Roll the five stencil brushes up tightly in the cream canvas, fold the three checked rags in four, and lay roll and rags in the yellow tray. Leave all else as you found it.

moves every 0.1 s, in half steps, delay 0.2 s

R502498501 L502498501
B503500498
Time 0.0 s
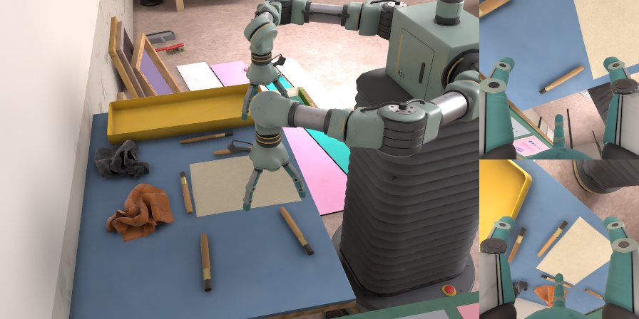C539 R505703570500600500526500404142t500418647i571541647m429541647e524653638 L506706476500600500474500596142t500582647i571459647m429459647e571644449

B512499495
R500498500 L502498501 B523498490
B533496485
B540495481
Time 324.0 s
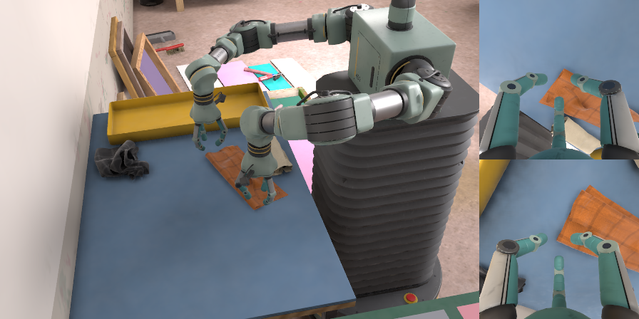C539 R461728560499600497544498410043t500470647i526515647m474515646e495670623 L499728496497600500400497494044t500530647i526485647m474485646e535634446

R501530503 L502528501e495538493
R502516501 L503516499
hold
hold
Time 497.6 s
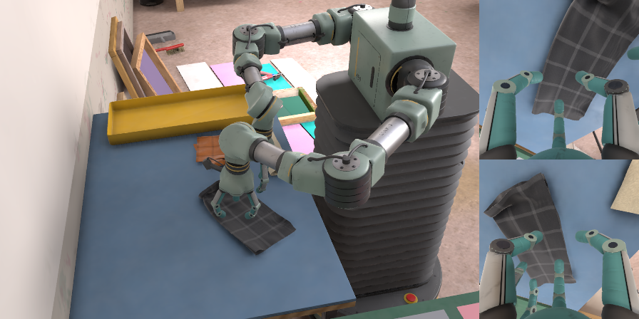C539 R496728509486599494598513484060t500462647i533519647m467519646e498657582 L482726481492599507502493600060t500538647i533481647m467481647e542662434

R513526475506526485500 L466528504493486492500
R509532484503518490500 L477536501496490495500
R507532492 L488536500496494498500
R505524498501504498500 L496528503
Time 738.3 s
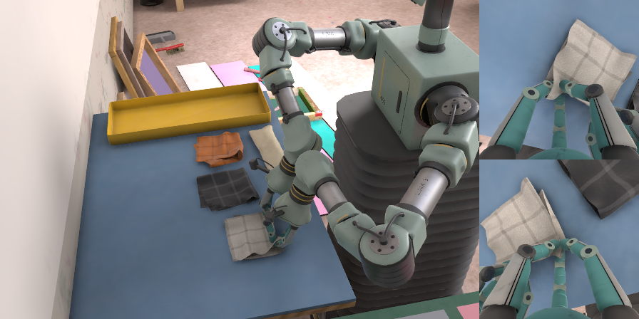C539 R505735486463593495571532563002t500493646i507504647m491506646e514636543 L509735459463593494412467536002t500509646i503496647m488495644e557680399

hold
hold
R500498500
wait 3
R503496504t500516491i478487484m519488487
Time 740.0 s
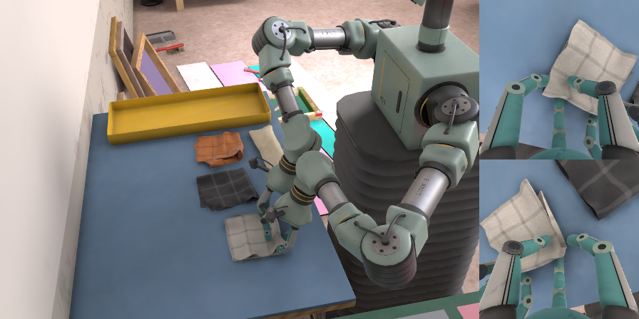C539 R505735487463593495571532563031t500476647i520512646m480512646e514636543 L510735459463593494412467536031t500523646i520488647m480488647e558679398

Lt500499500
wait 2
R505494503 L505494503
R507490504 L509492500
R511486506 L513488501
R513484509 L519484499
R513480509 L519478499
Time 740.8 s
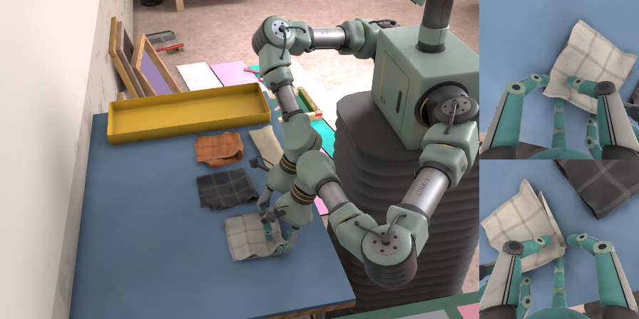C539 R505734487463593495571532563031t500476647i520512646m480512646e514635543 L510734458463593494412467536030t500523646i520488647m480488647e558679398

R510476510 L518474496500502500500
R508472511 L512470495
R506470510 L510470494
R504468509 L508468493
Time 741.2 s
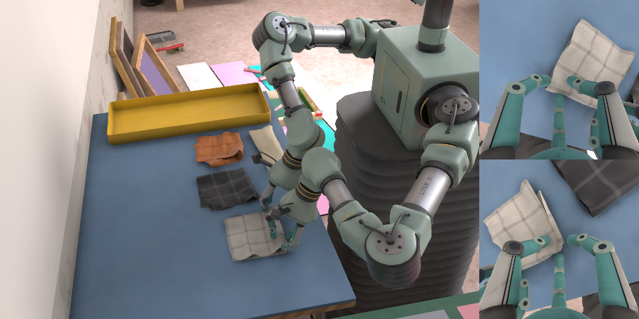C539 R507731488463593495571532563031t500477647i520512646m480512646e514633545 L513731458463593494413467536030t500523646i520488647m480488647e559677396

R501470510 L508468493
R501470510 L508468493
R501470510 L508470493
R502472508 L508472493
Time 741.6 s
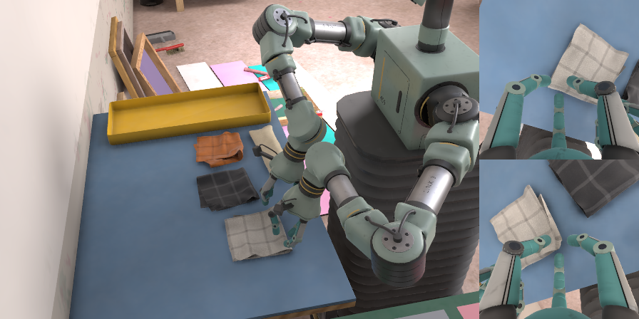C539 R508726490463593495571532563031t500477647i520512646m480512646e515629547 L514726456463593494413467536030t500523646i520488647m480488647e561674394

R501476507 L506476494
R502482505 L505482496
R502486505 L504486500
L504490502
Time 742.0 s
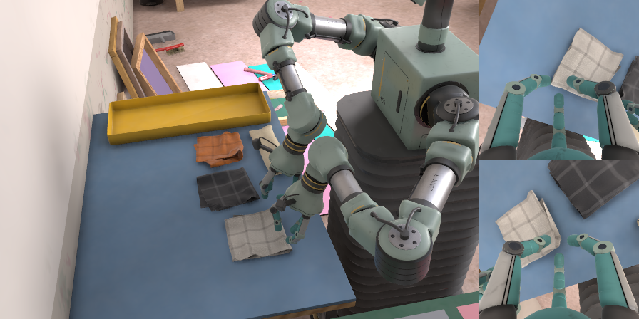C539 R508722491463593495571532563031t500477647i520512646m480512646e515625549 L515722455463593494413467536030t500523646i520488647m480488647e562671393

hold
hold
hold
R500494500499502497500t500492499i507504500m493504500 L501496503502498496500t500503500i502499500m497499500
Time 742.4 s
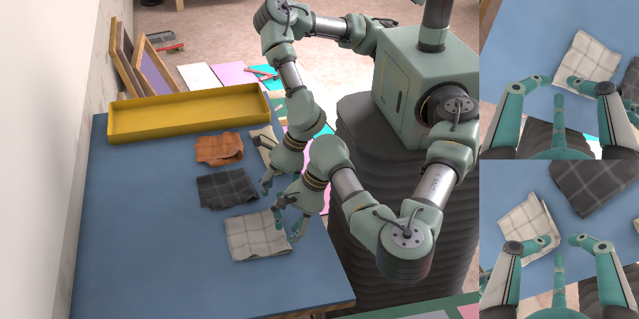C539 R508720491463593495571532563031t500477647i520512646m480512646e515624550 L516720454463593494413467536030t500523646i520488647m480488647e562670393

R499494497499506493500t500483499i514508500m485508500 L501494503506498494500
R498492495498510487500t500483500i515509500m485508500 L500492504509498491500
R500492491498514483500i510506500 L500492504513498489500
R499488490497518480500 L499490506516498484500
R498488487496520477500t500499500 L499488506517498482500
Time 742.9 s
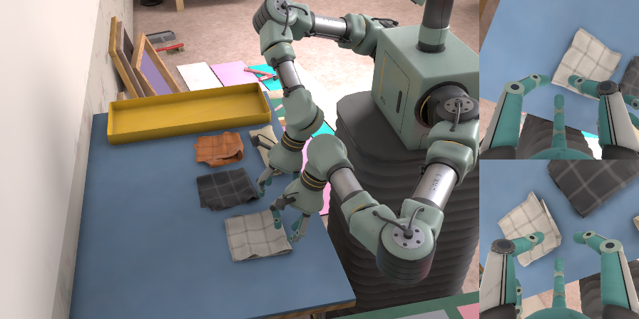C539 R507720491466594495574529561058t500462646i531518646m468518647e515625550 L516720455466594497411469535035t500525646i522487647m478487647e563670393

R498488487497520476500 L499488506518498480500
R498488487499520477500 L501488507518496480500
R498488487500520475500 L501488507518496480500
R496488486501520478500 L501488507518496480500
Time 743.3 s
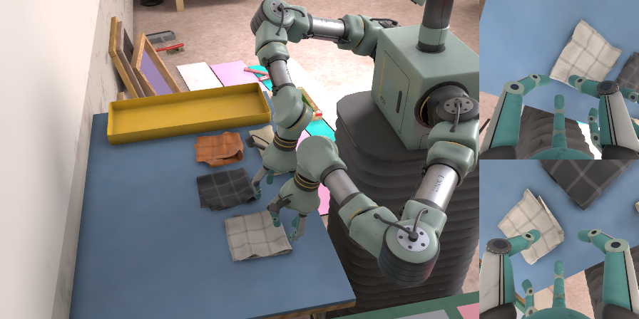C539 R507718488479598497584520551068t500458647i536521646m464521647e513628552 L516718456476597506408476531035t500526646i522487647m478487647e564670392

R497488489500518479500 L499490506517498482500
R499490490501516482500 L499492506515498485500
R498492495501512487500 L500492504511498488500
R500494496501510489500 L503494504507498492500
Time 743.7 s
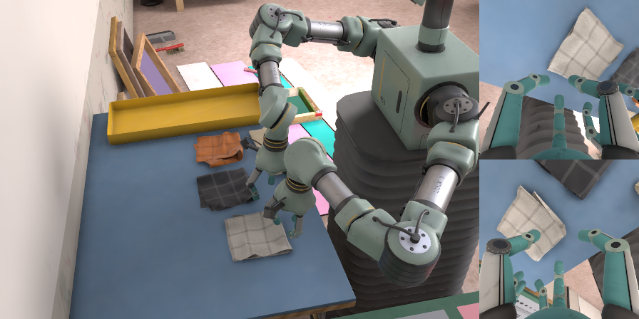C539 R507717486493600499591507540068t500458647i536521646m464521647e512631552 L516717457488598516405484526035t500526646i522487647m478487647e564671392

L503494504503500495500
L503496504501500498500
hold
hold
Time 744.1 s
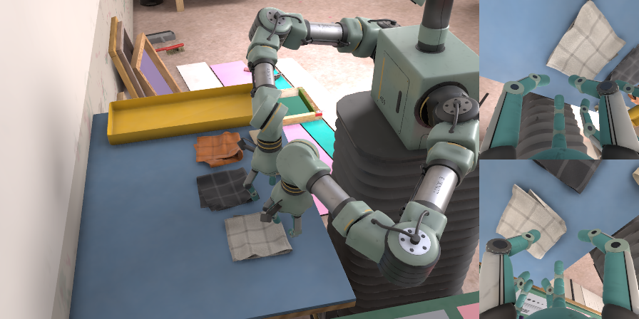C539 R506716484500600500594500534068t500458647i536521646m464521647e512633551 L516716457494598521404488525035t500526646i522487647m478487647e564671392

L502498501 B501497498
B502489494
B505477488
R499496511 B507464482
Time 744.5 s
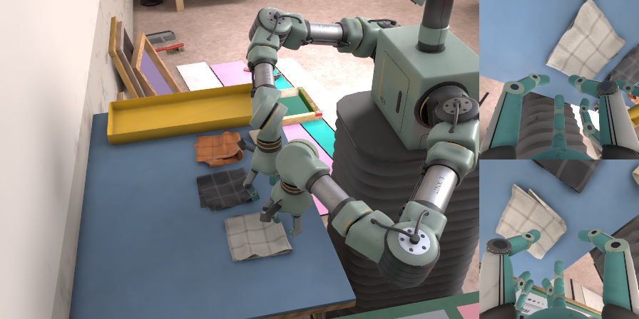C539 R506716485500600500594500534068t500458647i536521646m464521647e512633551 L515716458494597522404489525035t500526646i522487647m478487647e563671393

B509453477
B511445473
B512439470
B512437468
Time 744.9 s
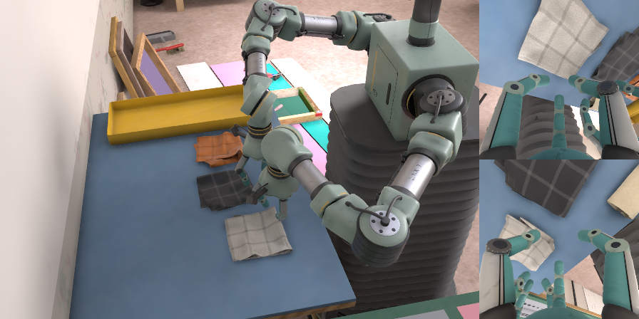C539 R500716503500600500596500529068t500458647i536521646m464521647e509633571 L508716476495597522405489530035t500526646i522487647m478487647e552671409

B511437468
B511439469
B510443472
B509451475
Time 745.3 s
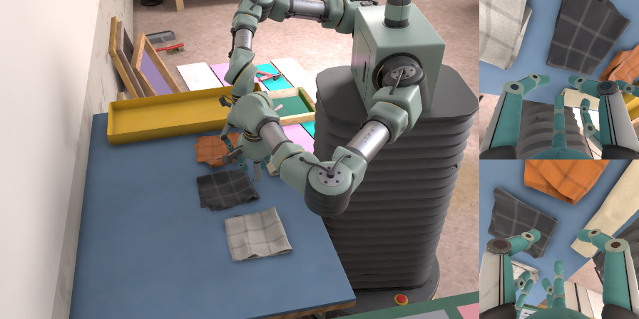C539 R490716540501600500598500520068t500458647i536521646m464521647e505633605 L495716512497597522408489538035t500526646i522487647m478487647e534671441

B508461480
B506472485
B503484492
hold
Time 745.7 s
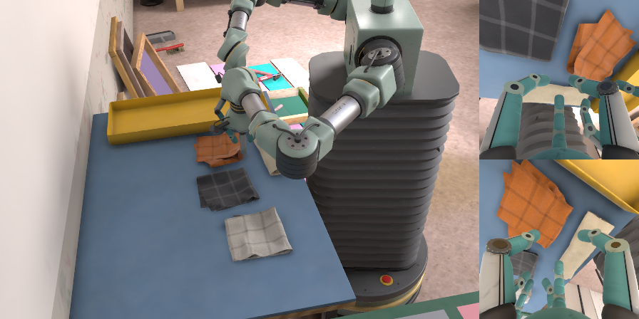C539 R485716571500600499599500513068t500458647i536521646m464521647e505633634 L488716543499598522411489545035t500526646i522487647m478487647e521671468

hold
hold
hold
hold
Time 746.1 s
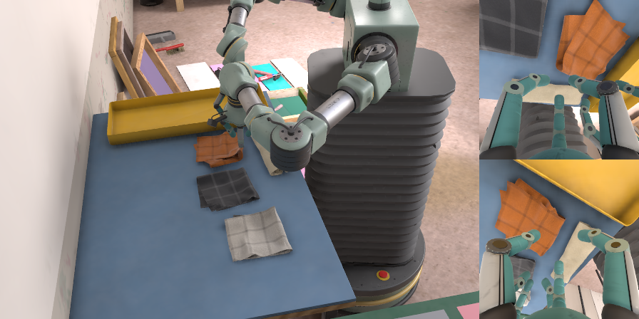C539 R485716577500600500599500511068t500458647i536521646m464521647e505633639 L487716548499598522412489546035t500526646i522487647m478487647e519671473

hold
hold
hold
hold
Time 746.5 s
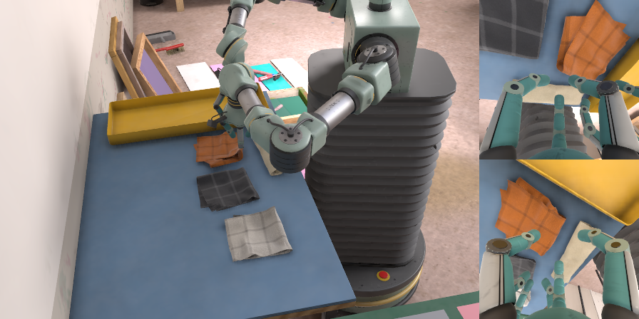C539 R484716576500600500599500511068t500458647i536521646m464521647e505633639 L487716548499597522412489546035t500526646i522487647m478487647e519671473

R502502501 L503502504
R502508505 L501508507
R502518505500498500500 L500516512
R502524505 L498522512
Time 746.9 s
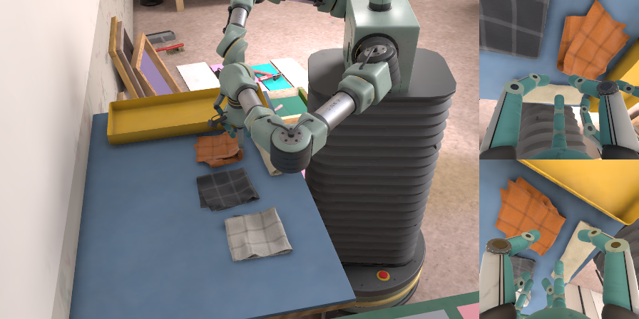C539 R485716576500600500599500511068t500458647i536521646m464521647e505633639 L487716547499597522412489546035t500526646i522487647m478487647e519671473

R501528503 L499526513
R501532503499498502500 L499530513
R501534503 L499532515
R502536505500496500500 L497534514
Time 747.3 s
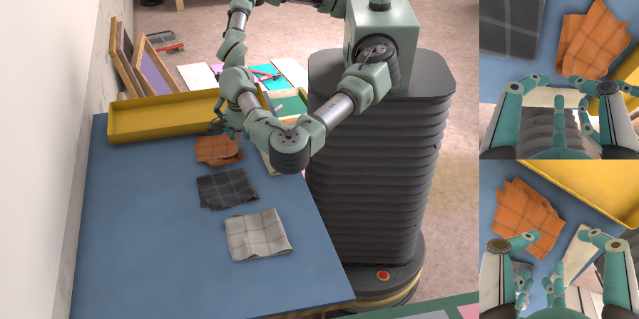C539 R484720576500600500599500512068t500458647i536521646m464521647e505636639 L487720549499597522412489546035t500526646i522487647m478487647e518674474

R501536503 L498534512500502500500
R503536504 L500534509
R502536501 L502532505
R504536502 L503532504
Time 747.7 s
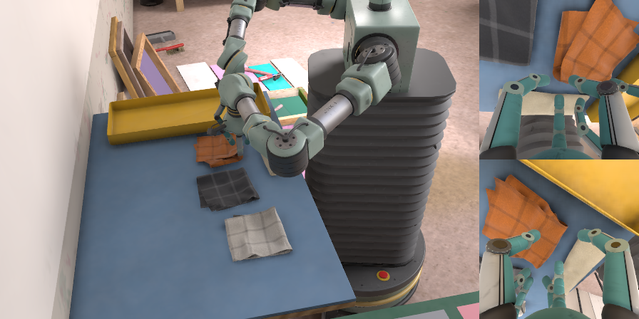C539 R484727577500600500599500514068t500458647i536521646m464521647e504640639 L486727551500597522412489547035t500526646i522487647m478487647e518677476

R502530501 L504528502
R503526504 L504524502
R501518503 L502518501
R502514501 L502512501
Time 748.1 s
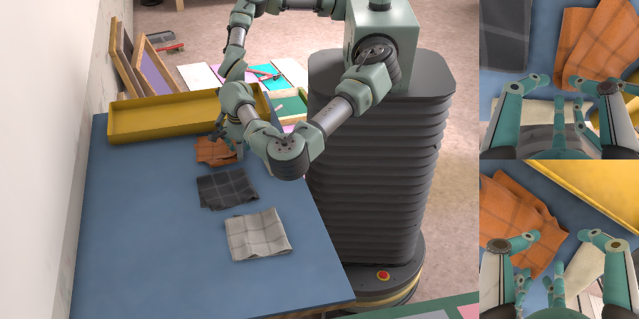C539 R484733577501600500599499514068t500458647i536521646m464521647e503645638 L486732552500597522412489547035t500526646i522487647m478487647e518681477

R502506501 L502506501
R504502502
hold
hold
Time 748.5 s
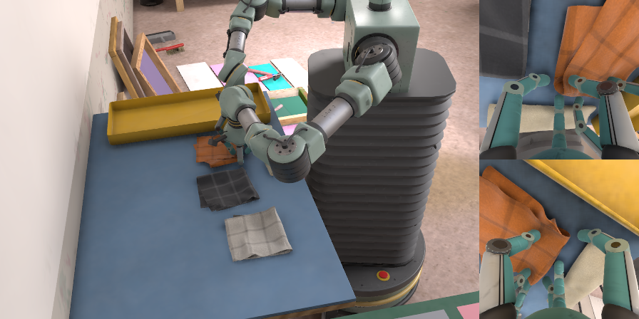C539 R484737577501600500599499514068t500458647i536521646m464521647e503647637 L486736552500597522412489547035t500526646i522487647m478487647e519682477

hold
hold
R502502501
R502504501
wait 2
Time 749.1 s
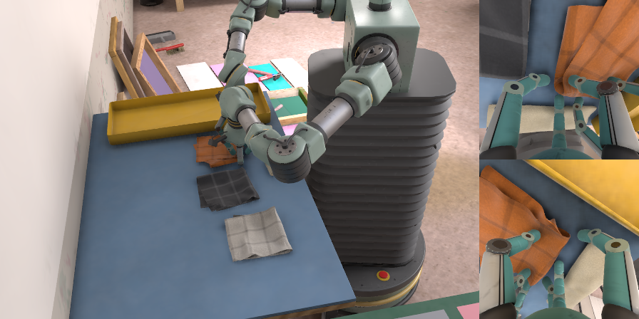C539 R484737577500600500599500514068t500458647i536521646m464521647e503647638 L486736552500597522412489547035t500526646i522487647m478487647e519682477

R504500502
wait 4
R503502504 L503498504t500496500i495503500m505502500
L502498505
Lt500496501i495503500m505502500
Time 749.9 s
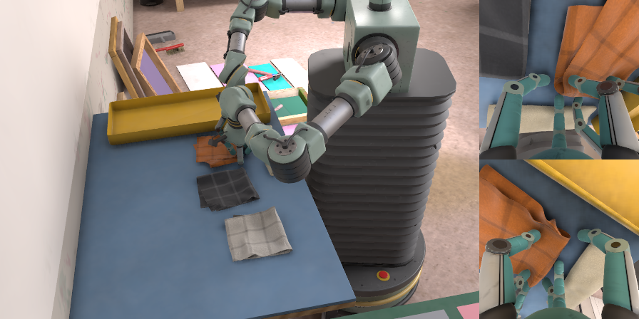C539 R484738577500600500599500514068t500458646i536521646m464521647e503648637 L486736552500597522412489547035t500525646i522487647m478487647e519682477

R504500502 L502496505t500496501i495503500m505503500
L501496507t500495500i495503500m504503500
R504502502 L502496508t500494500i495503500m504503500
L502498508t500494500i495503500m505503500
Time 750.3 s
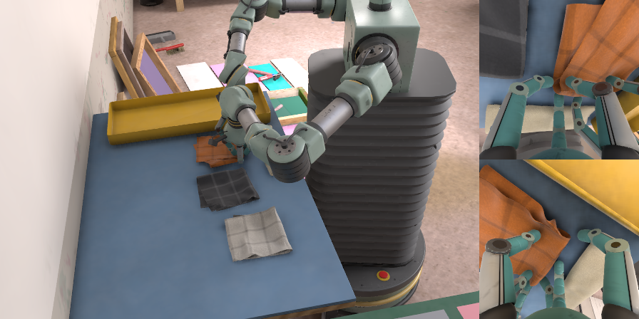C539 R484738577500600500599500514067t500458646i536521646m464521647e503648638 L486736552500597522412489547022t500520647i516491647m484490647e518682477

Rt500499501 Lt500495500i495503500m505503500
L502498505t500494500i495503500m505503500
L502498505t500494499i494503499m506503499
Lt500494499i494503499m506503499
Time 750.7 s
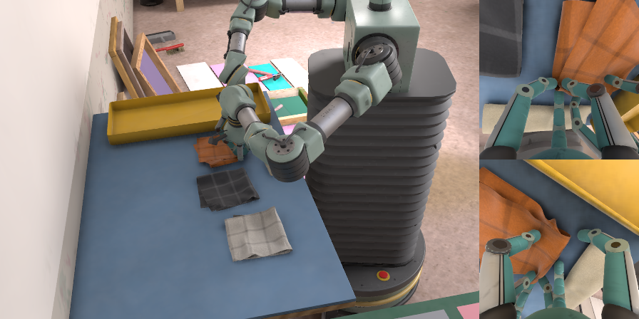C539 R484738577500600500599500514067t500458647i536521646m464521647e503648637 L486736553500597522412489547009t500513647i510494647m489493647e518683478

Lt500493499i494503499m506504499
Lt500498499i498501499m507505499
R504500502 Lt500492496i490506494m510507494
Lt500485492i482510489m518511488
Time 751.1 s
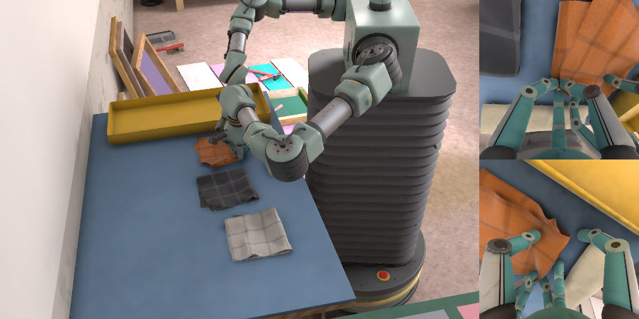C539 R484738577499600500599501514067t500458647i536521646m464521647e503648637 L486736554500597522412489547005t500510648i508495648m490493649e517683478

R504502502 Lt500480489i476513484m522514483
Rt500499500
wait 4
Rt500502500i498499500m502499500
R501500503t500505500i496498500m504498500
R499500502m504498500
R497500501t500505500i496498500m504498500
Rt500505500i496498500m504498500
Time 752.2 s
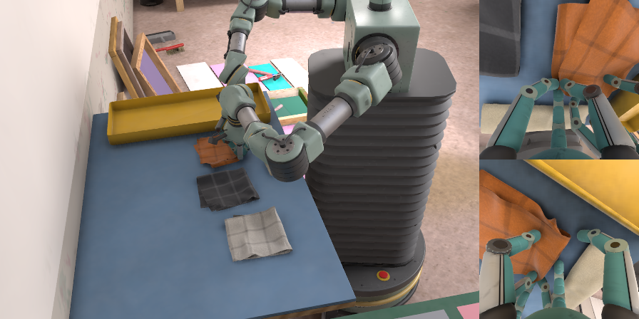C539 R484738577500600500599501514066t500459647i535520646m464520647e503648637 L486736554500597522412489547003t500510648i508496648m493494648e517683478

R498502499t500505500i496497500m504498500
R498502499t500505500i496497500m504498500
R497502501t500505500i496498500m504497500
R499502502t500505500i496498500m504497500
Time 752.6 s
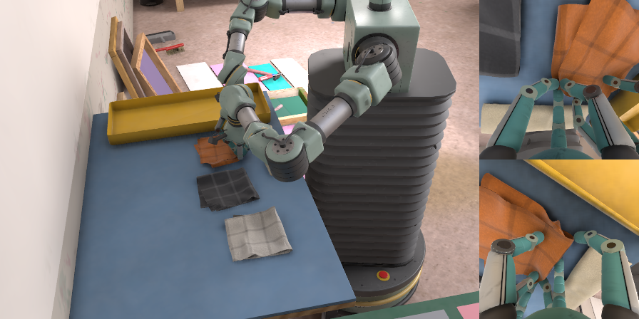C539 R483738576500600500599500514054t500465647i530517646m470518647e503648637 L486736554500597522412489547003t500510648i508496648m493494648e517683478

R499502502t500505500i496498500m504497500
R500504500t500504500i496498500m505498500
R498504499t500504500i496498500m505498500
R498502499t500504500i496497500m505498500
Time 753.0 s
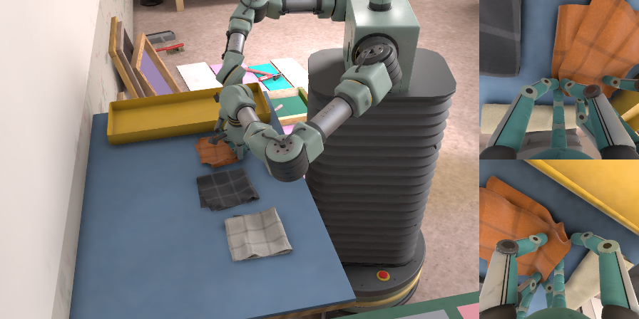C539 R482738576500600500599500514043t500471646i525515646m474514647e503648637 L486736554500597522412489547003t500510648i508496648m493494648e517683478

R498502499t500504500i496497500m504497500
R498502499t500504501i496497500m504497500
R500504500t500503501i496497500m505497500
R500504500t500504501i496497500m505497500
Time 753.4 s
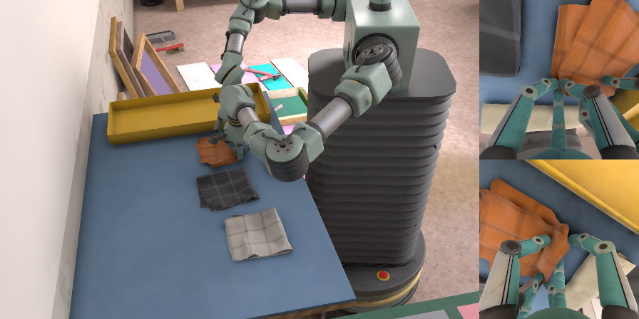C539 R481738576500600500599500514032t500475646i521512647m480512647e503649636 L486736554500597522412489547003t500510648i508496648m493494648e517683478

R500504500t500504500i496497500m505497500
R498504499t500505500i495498500m505497499
R497502501t500504500i495498500m506496499
R497502501t500504500i495497499m506496499
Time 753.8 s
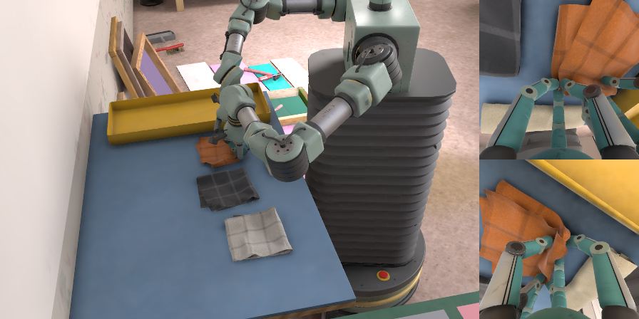C539 R480738576500600500599500514023t500480646i517510647m483510647e503649636 L486736554500597522412489547003t500510648i508496648m493494648e517683478

Rt500504501i495497500
R502504501t500504501i495497500m506496499
Rt500502500i495497500m506495499
R504504502t500499500i494496499m506495499
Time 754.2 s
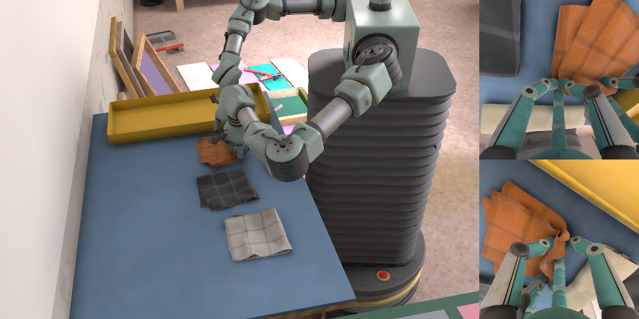C539 R479738575500600500599500514013t500485646i512507647m487508648e503649635 L486736554500597522412489547003t500510648i508496648m493494648e517683478

Ri493496499m502497499
R503502504i493496498m502498498
Ri492495498
Rt500506498i491495495m510494495
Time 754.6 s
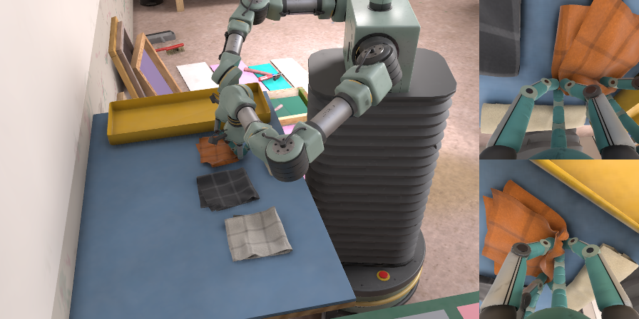C539 R479738575500600500599500514009t500485647i509505648m490507648e503649635 L486736554500597522412489547003t500510648i508496648m493494648e517683478

R501504503t500512494i485491489m517489490
Rt500517491i478487483m524486484
R501502503
hold
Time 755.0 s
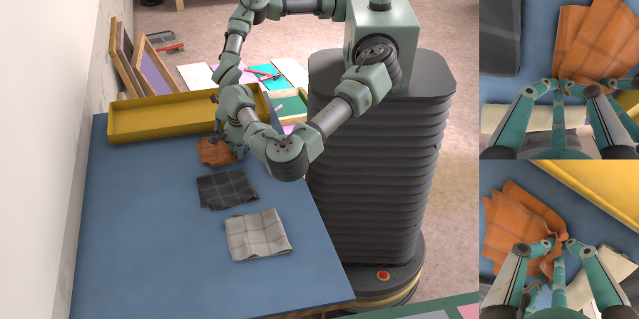C539 R479738575500600500599500514004t500488646i506503648m491506647e503649635 L486736554500597522412489547003t500510648i508496648m493494648e517683478

hold
R501496503 L501494503
R501490503500498500500 L499486502500498500500
R498480504 L497478501
R496472503500496500500 L496470500500496500500
R496464503499496502500 L496462500500496500500
R496462503499496502500 L493458501499494502500
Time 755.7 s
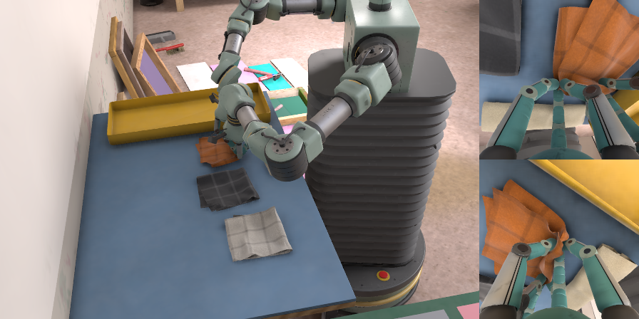C539 R479737575501600500599499515003t500488646i506503647m492505647e503648635 L485735554500597523412489546003t500510648i508496648m493494648e517682478

R496462503500496500500 L493458501
R497462501500494500500 L491458500500496500500
R496460500 L491458500500496500500
R495460502501496503500 L491458500500496500500
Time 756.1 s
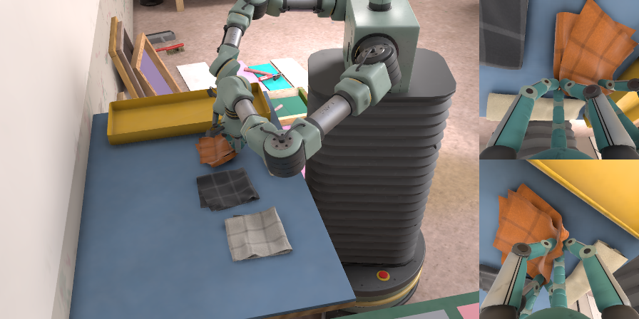C539 R478731575500600500598500517003t500488646i506503647m492505647e503644636 L484728554498597522411489544003t500510648i508496648m493494648e516679478

R494460503 L493458501499498502500
R495462504 L492460502500500504500
R495464504498502504500 L492460502
R494464503499502506500 L489460503499502506500
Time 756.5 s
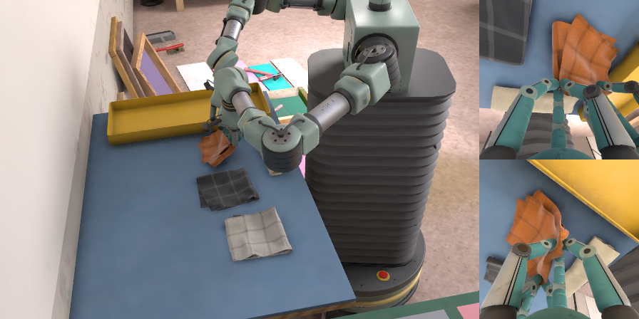C539 R476724575499600500598501520003t500488646i506503647m492505647e504640636 L482721553498597522410488542003t500510648i508496648m493494648e515675478

R494464503498504508500 L490458501499504506500
R494462503498504508500 L490458501498504508500
R494462503498506508500 L490460501498504508500
R494464503499504506500 L487460502498504508500
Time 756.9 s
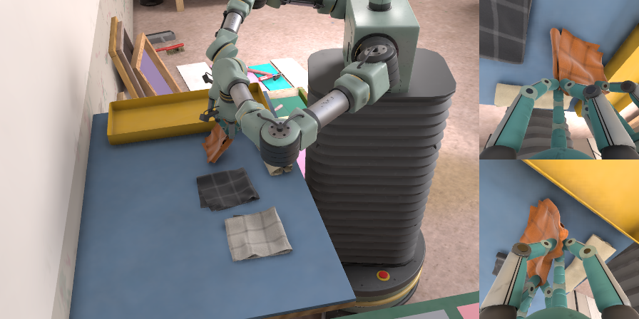C539 R475718576496600500598504519003t500488646i506503647m492505647e505636637 L480715553495597522411486543003t500510648i508496648m493494648e513671479

R494468503499504506500 L490466501499504506500
R495474504499504506500 L492468502499504506500
R498478504 L495476502
R498482504 L496480503498502504500
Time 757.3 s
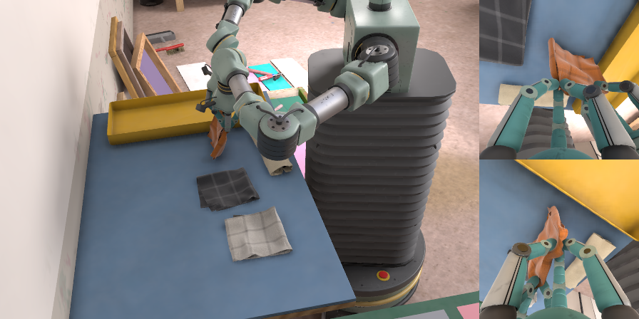C539 R473712576492600499598508516003t500488646i506503647m492505647e506632638 L477708553491597521413482545003t500510648i508496648m493494648e512666480

hold
hold
hold
hold
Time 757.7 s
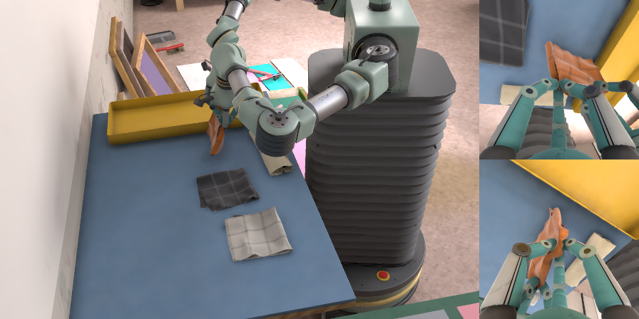C539 R472709576490599499598510515003t500488646i506503647m492505647e506630639 L476705554489597521414480547003t500510648i508496648m493494648e512664480

hold
hold
hold
hold
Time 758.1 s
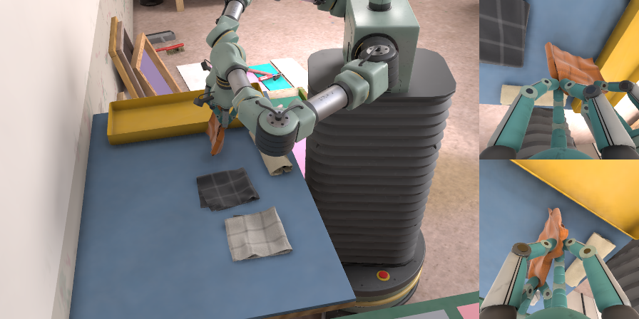C539 R472709576490600499598510515003t500488646i506503647m492505647e506630639 L476705554489597521414480547003t500510648i508496648m493494648e512664480

hold
hold
hold
hold
